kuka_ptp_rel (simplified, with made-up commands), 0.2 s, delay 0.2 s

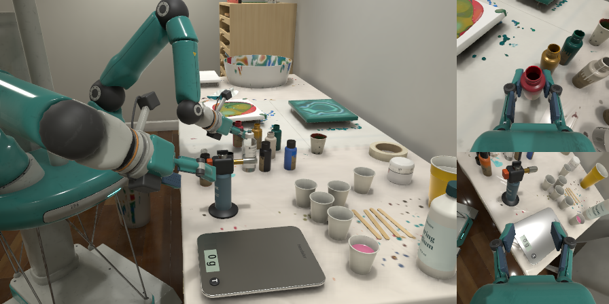R joints 0 59 35 33 83 62, 668 -65 186, 6 80 -60, 90 21 38, 64. L joints 7 31 131 -102 75 -22, 417 435 56, 15 85 -50, 98 -18 -1, 33. Torso joints 400. Camera 1044 -457 473, -55 73 -41, 80 60 -1

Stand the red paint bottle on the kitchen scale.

R: PTP_REL {A1 2.49, A2 0.81, A3 2.72, A4 5.88, A5 -6.39, A6 4.84}
L: PTP_REL {A1 -2.80, A2 -7.09, A3 -1.94, A4 4.80, A5 0.46, A6 -9.43}
L: GRIP(32.0)
